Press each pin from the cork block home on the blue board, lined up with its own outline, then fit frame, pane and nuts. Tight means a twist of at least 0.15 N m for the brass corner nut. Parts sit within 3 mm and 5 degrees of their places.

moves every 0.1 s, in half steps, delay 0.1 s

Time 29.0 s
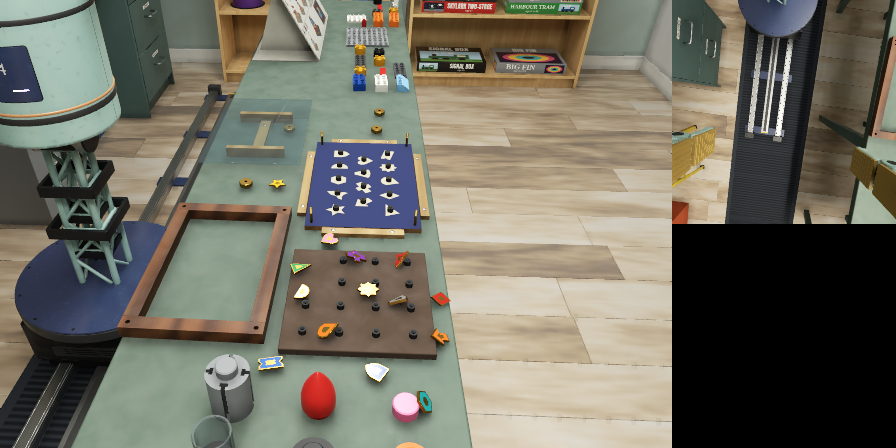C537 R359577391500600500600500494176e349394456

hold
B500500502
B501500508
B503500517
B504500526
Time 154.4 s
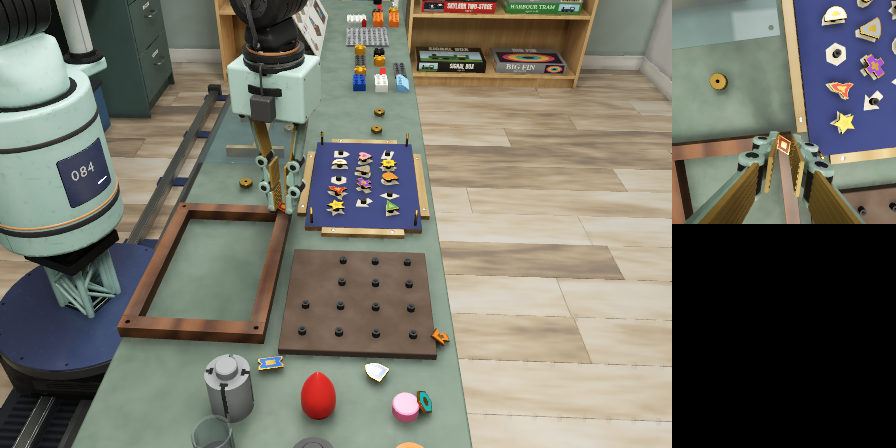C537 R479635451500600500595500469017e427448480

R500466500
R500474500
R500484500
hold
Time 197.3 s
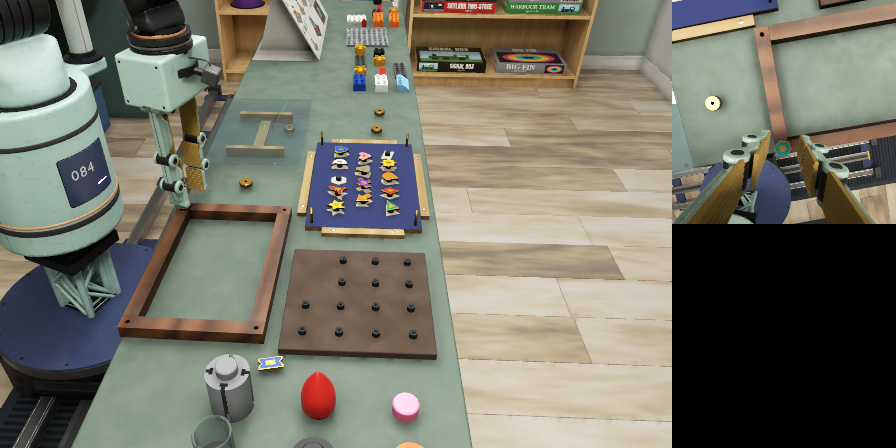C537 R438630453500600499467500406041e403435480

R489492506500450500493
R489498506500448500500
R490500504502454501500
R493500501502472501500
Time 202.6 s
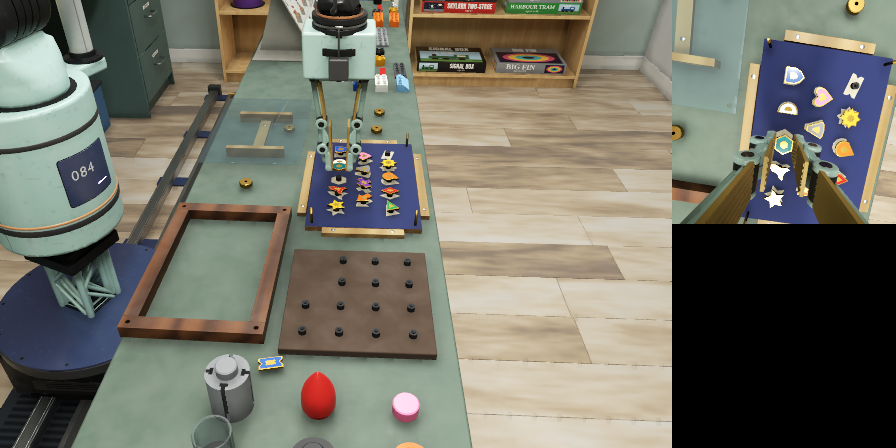C537 R503632480500600499600500496024e439450500

hold
R500510500
R500520500
R500522500
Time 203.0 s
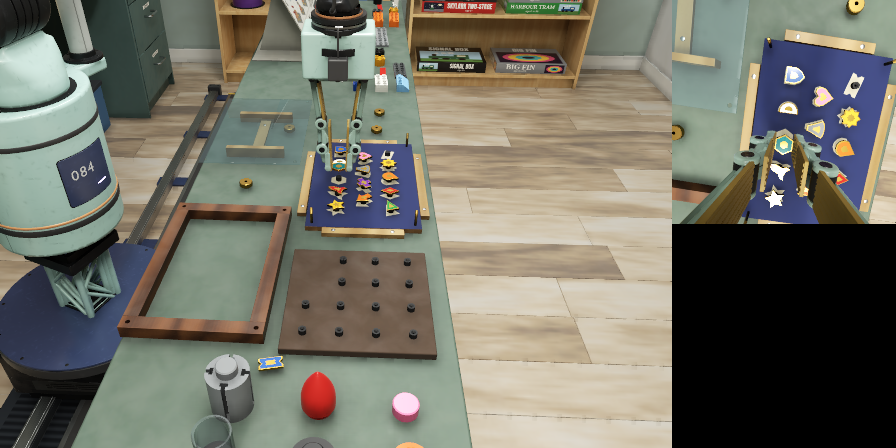C537 R503634480500600499600500496024e441452499

R500516500
R501512498500500500500
R501514498
R499516497
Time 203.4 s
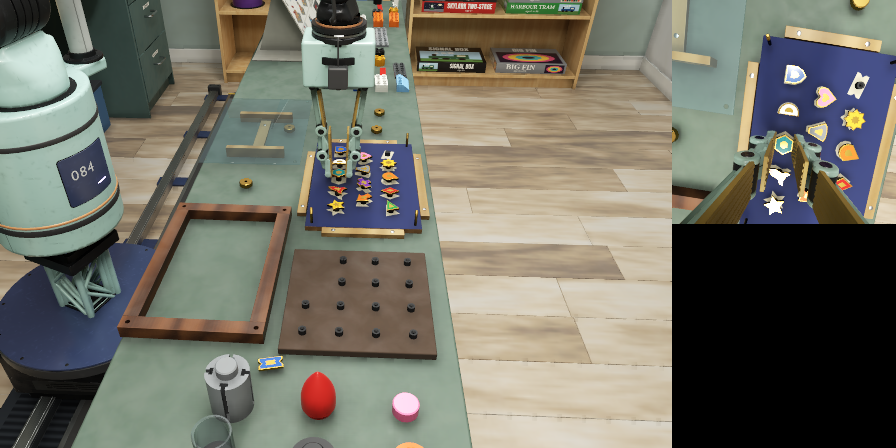C537 R503636480500600499600500496024e442453498

R499518497
R499518497
R501520498
R501520498
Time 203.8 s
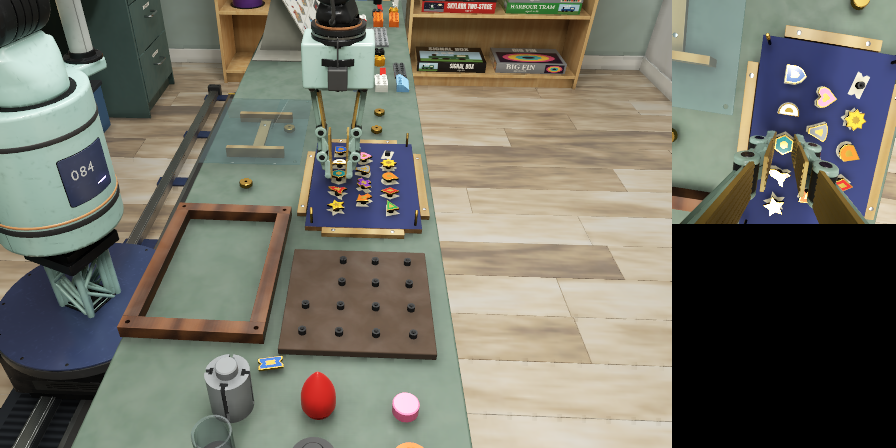C537 R503637480500600499600500496024e442453498

hold
hold
R499508497
R501504498500500500510
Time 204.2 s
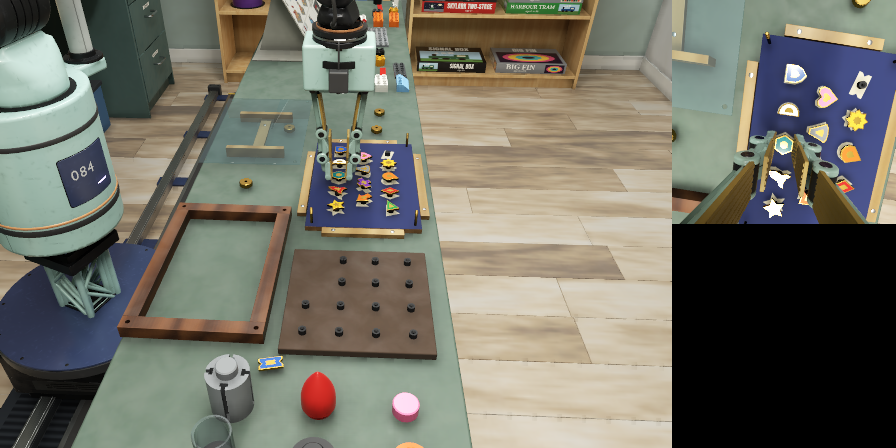C537 R503638480500600499600500496024e443454498

R501502498500500500507
hold
hold
R500496500
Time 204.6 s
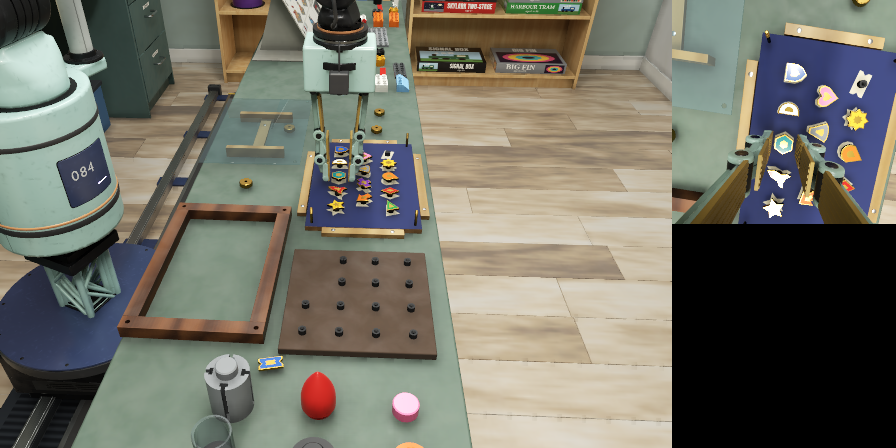C537 R503638479499600500600501496032e443454498

R498480499
R497460492
R490450459498498499500
R483454424496496500508
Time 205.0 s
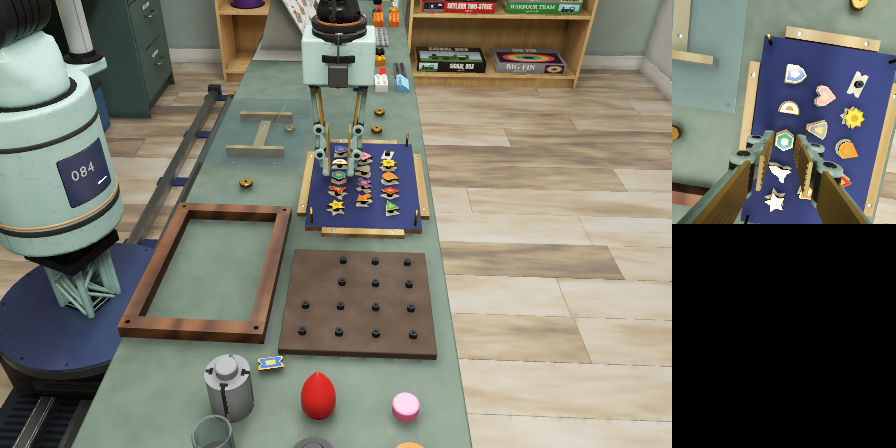C537 R503632478500600499600500496032e437450498

R476474393494496500500
R473492379491494501500
R470502371489494500500
R470502371489494500500
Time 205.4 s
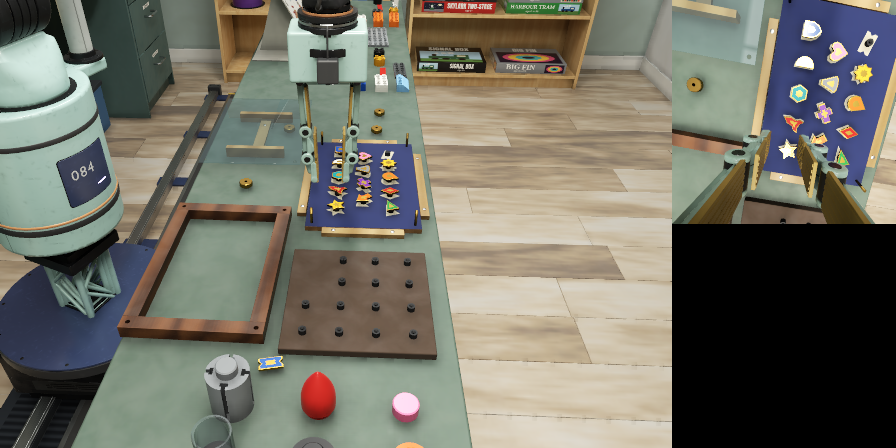C537 R498627454501600495600499500040e431449486

R471500370487492501500
R471500370485492500500
R470500371485492500500
R471500370485492500500
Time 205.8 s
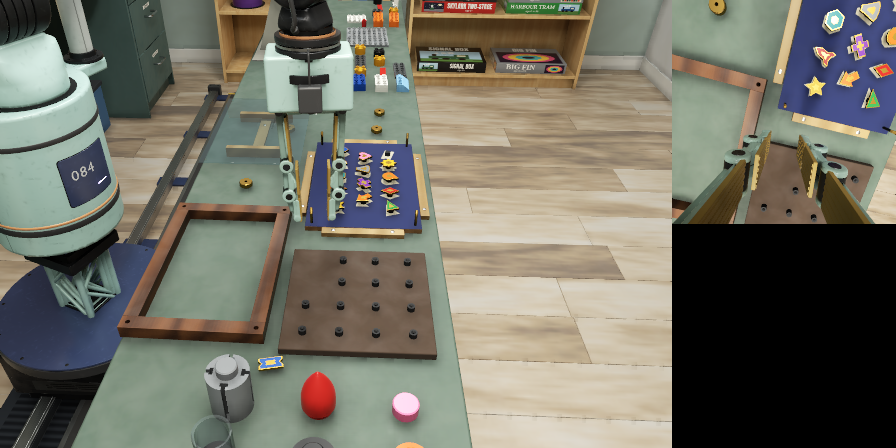C537 R491627426502599489600499506040e427451473

R472502372484492502500
R470500371484492502500
R471500370487492501500
R472500372487494501500
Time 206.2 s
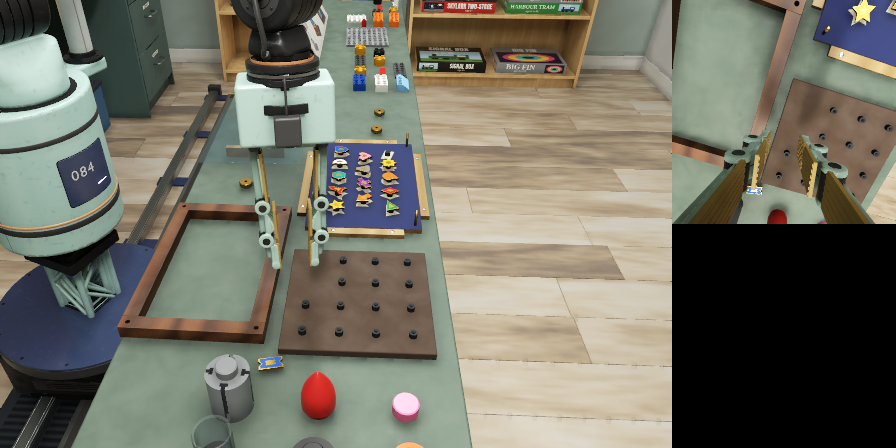C537 R485627398502598482599500513040e423454460

R474506384487496501500
R478510400489496500500
R487518430
R495524464
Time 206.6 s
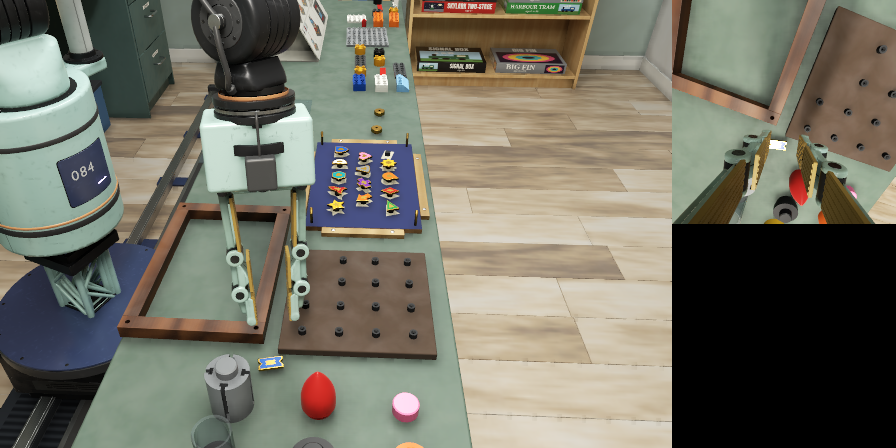C537 R480628375503597477599501516040e421459449

R501516487493500501500
hold
hold
hold
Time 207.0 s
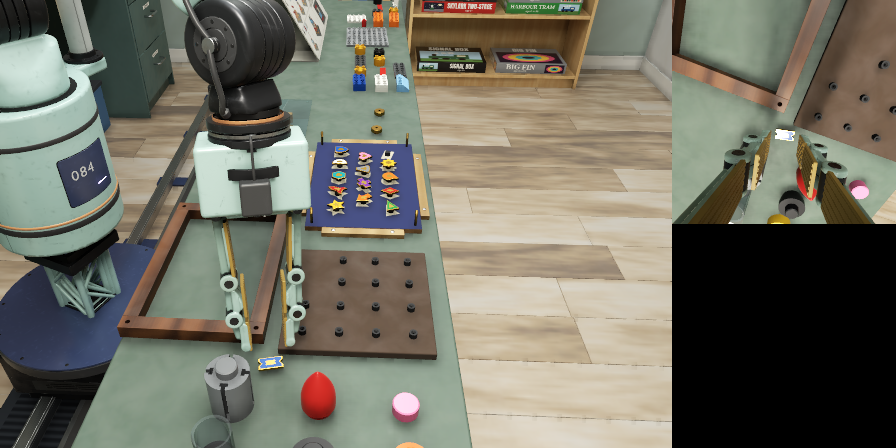C537 R480631372503597475599502516040e422461448

R500516496501500498500
R501530492503500497500
R503538488
R501532492503500499500
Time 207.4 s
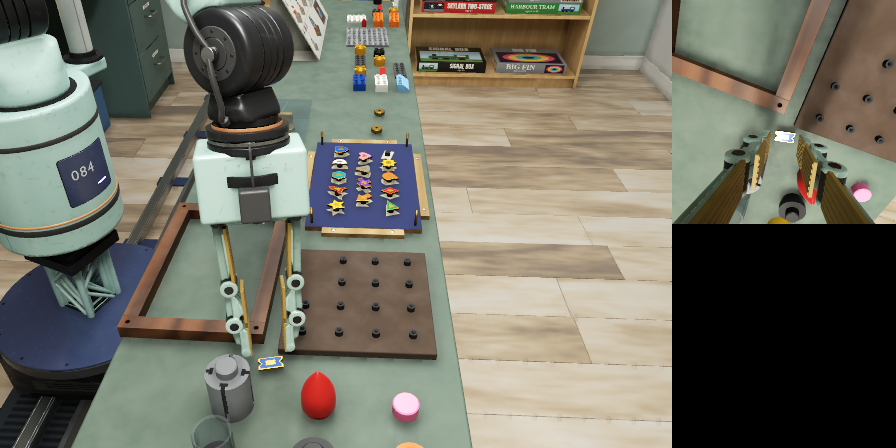C537 R480636370503597476599501516040e423464445

R499526493
R500518496
R501508498
hold
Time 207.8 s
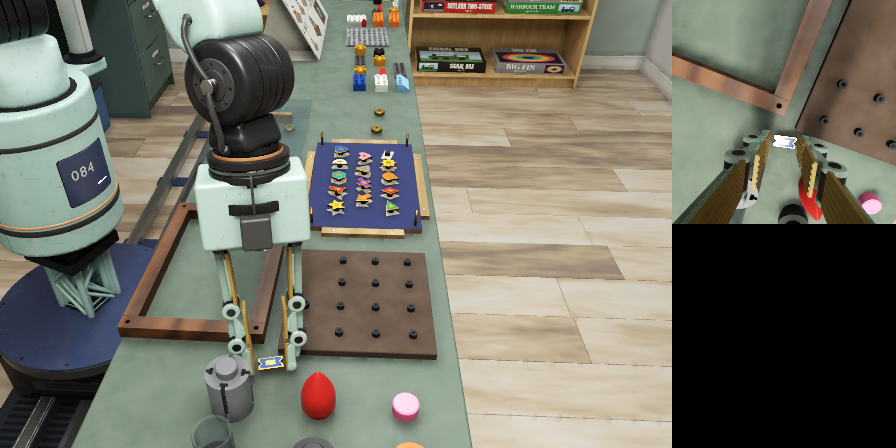C537 R480640369504597477599500516040e425467442

hold
hold
R500500500500500500460
hold
hold
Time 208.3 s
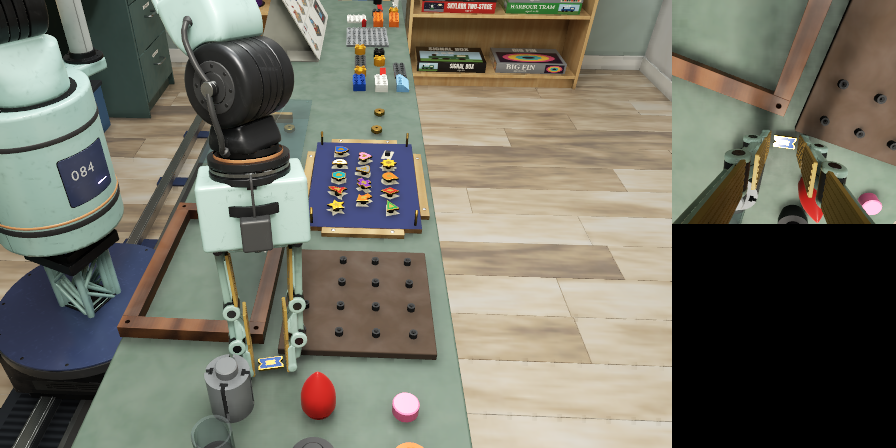C537 R480641369504597477599500516038e425467442

hold
hold
hold
R500496500
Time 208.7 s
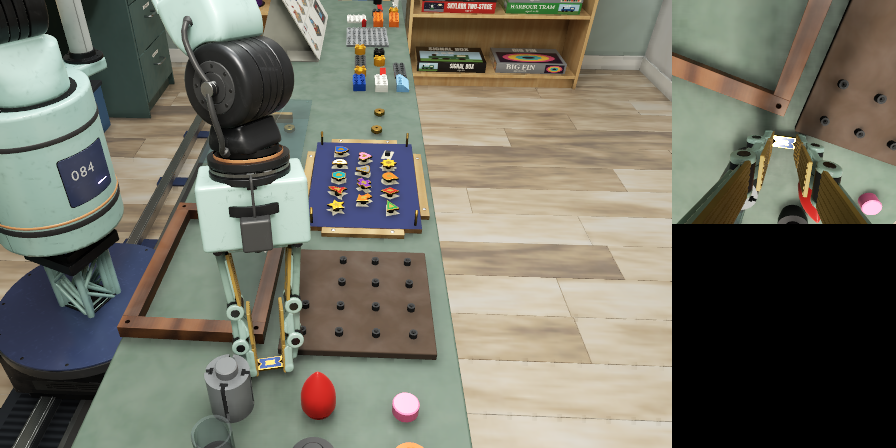C537 R480641369504597477599500516031e425467442

R500488500
R499478502
R499468502
R499466502
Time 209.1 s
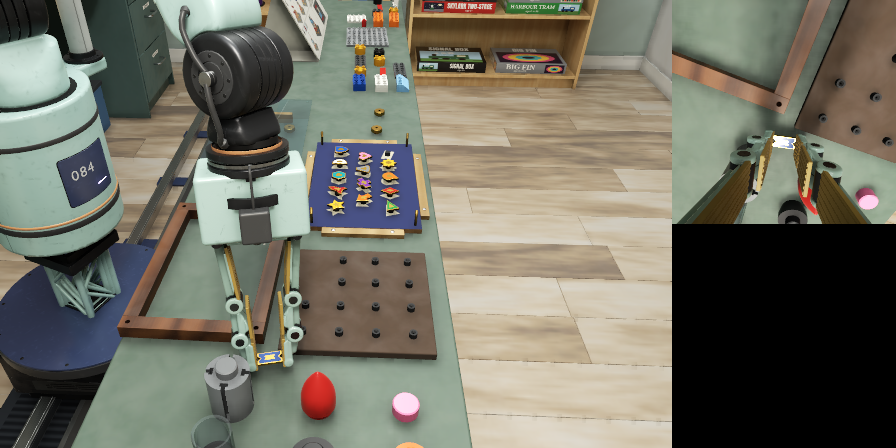C537 R480636369504597477599500516031e423464444

R499474502
R499484502
R500492500
hold
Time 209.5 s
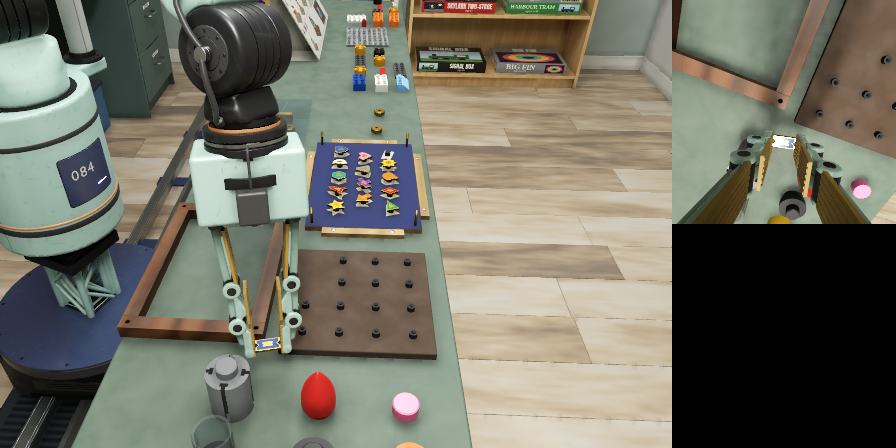C537 R480632370504597477599500516031e421462446

hold
hold
R503482508
R508468523500498500500
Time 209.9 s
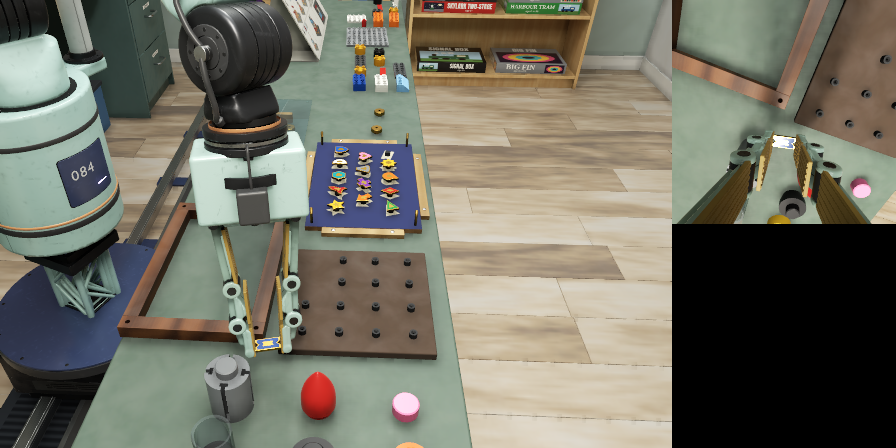C537 R480631370504597477599500516031e421461447

R520470558500492500500
R533488589502486501500
R543494612503480503500
R546498622505476504500
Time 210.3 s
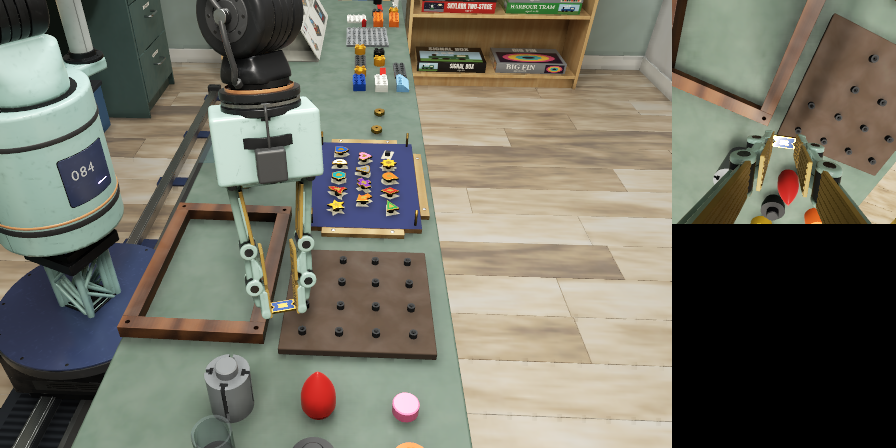C537 R486626388506597477597501526031e423455458

R545502624506472502500
R545502624506470500500
R545502624508468501500
R547500625508466501500
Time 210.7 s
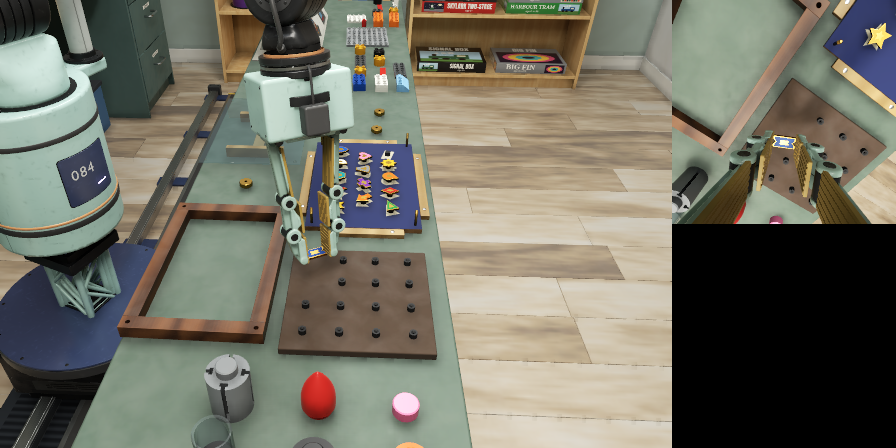C537 R496627415508598480588502547031e428451472

R547500625506466500500
R545502624506464500500
R545502624506464500500
R547502625506464500500
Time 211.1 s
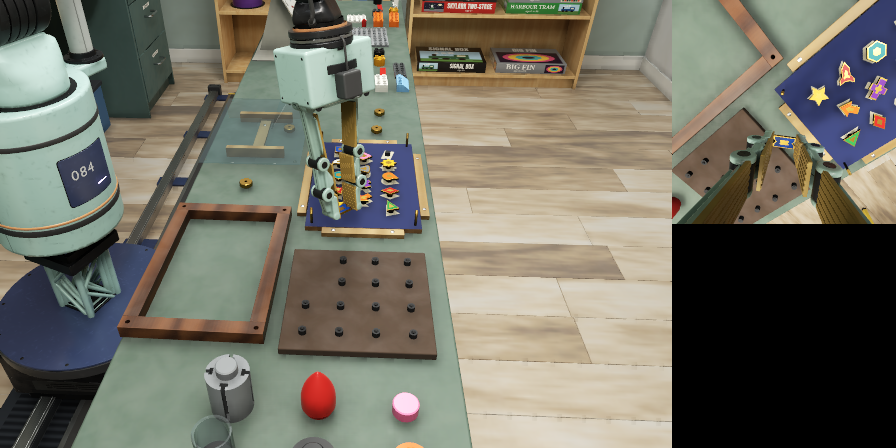C537 R506627442512598484573502568031e432449486

R547500625504464500500
R547502625505466498500
R546502626505468498500
R547502625505468498500
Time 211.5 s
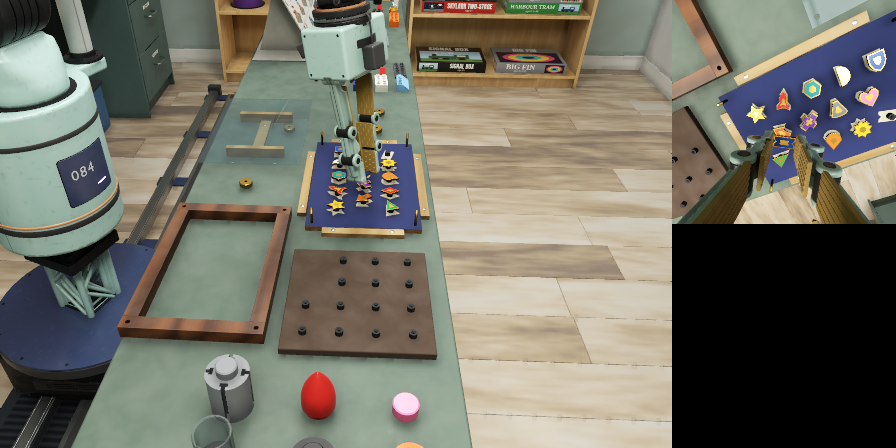C537 R516627469516598487554502584031e436448500

R547500625503470497500
R546502622503472497500
R541510612503476497500
R534520593505482498500
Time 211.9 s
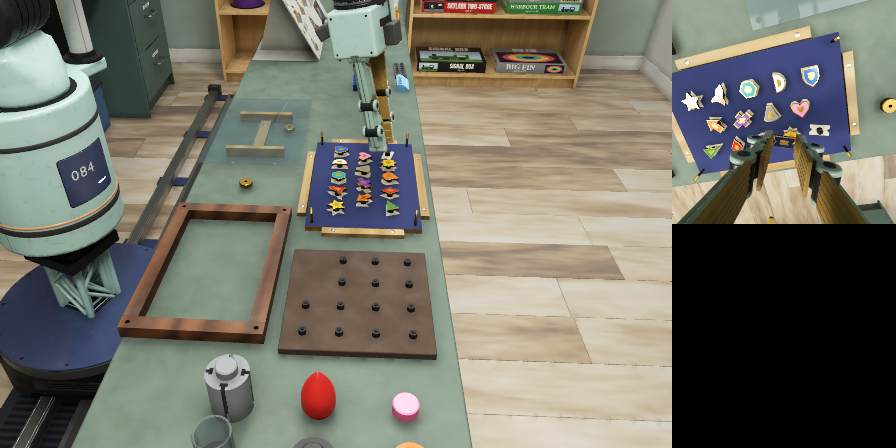C537 R525627495519598490536503593031e441449514

R522528558505490498500
R510532523
R505522504503498499500
hold
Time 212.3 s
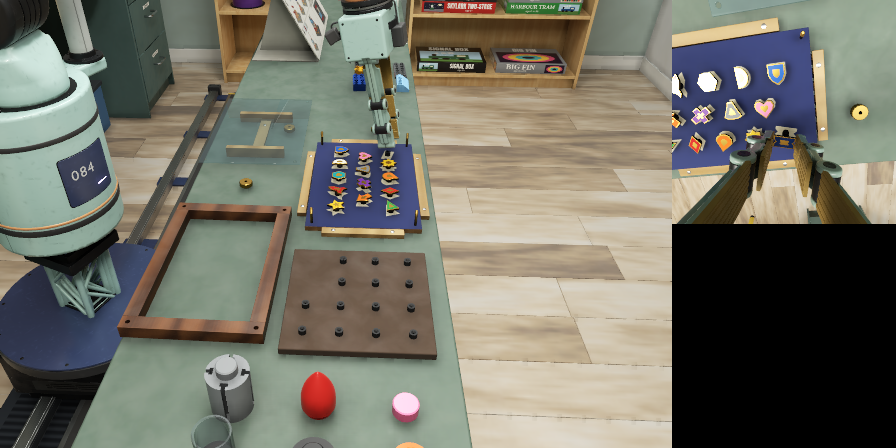C537 R528633503520598493531501595031e445453517

R500500500
hold
hold
hold
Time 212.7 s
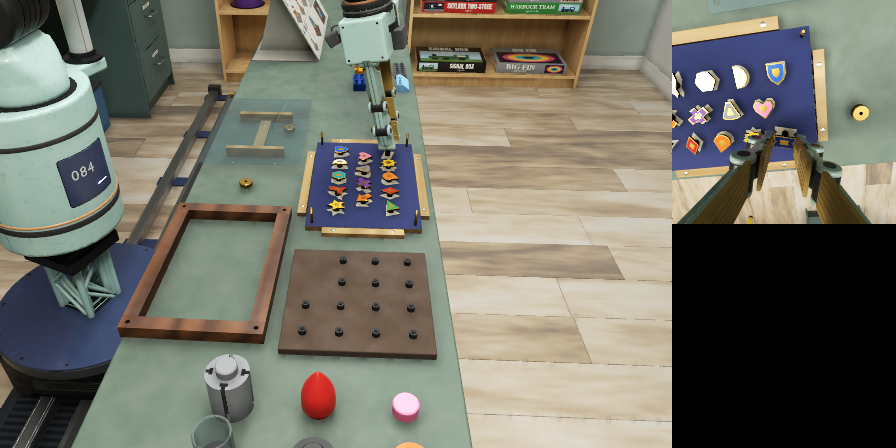C537 R528633503520598493531501595031e445453517

R500510500501500498500
R500518500
R501520498
R498516499
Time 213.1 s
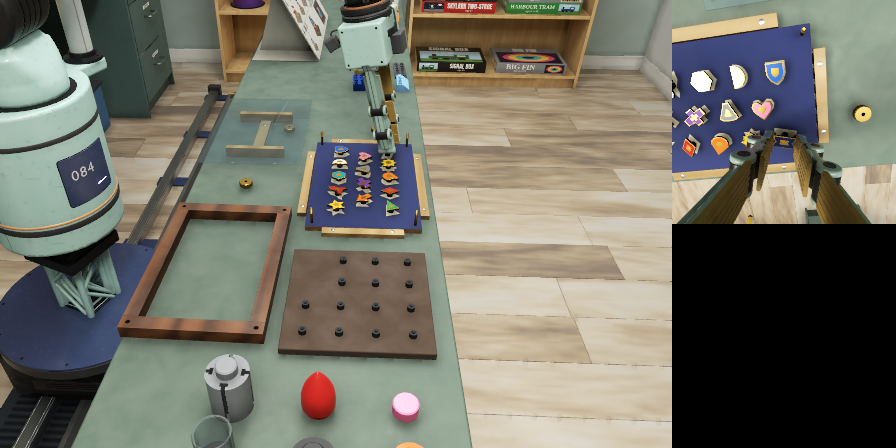C537 R528636503520598493531500595031e447454516

R498514499
R498514499
R500516500
R500518500
